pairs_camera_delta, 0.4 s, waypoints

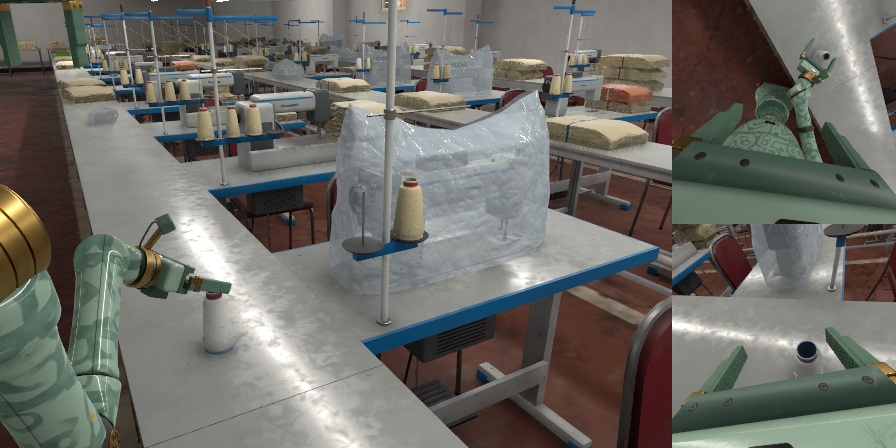R -249 102 961, 55 22 81, 78 22 -59, 110. L -418 -239 736, 1 93 36, 96 10 -27, 110. Camera 576, -1 -93 -36

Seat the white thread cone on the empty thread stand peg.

R: position x=+19 y=+33 z=+1 rotation rx=+0.0 ry=+0.0 rz=-0.1 | L: position x=+0 y=+0 z=+0
